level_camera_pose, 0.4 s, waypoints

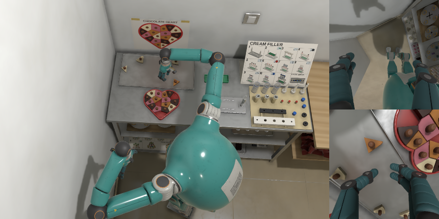R 9 1786 1114, 1 100 0, -60 1 -80, 26, tips 0 -22 146, 12 21 147, -12 21 147. L -187 1638 487, 0 100 0, 50 0 86, 126, tips 0 75 145, 12 -74 147, -12 -74 147. Base. Camera 2661, 0 90 44, 100 0 0
R502946529501600500440501420026t500500500i500500500m500500500 L453909372500600500550500586126t500500500i500500500m500500500 B500500500

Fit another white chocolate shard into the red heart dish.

R519950565501600501417501444026m500501500
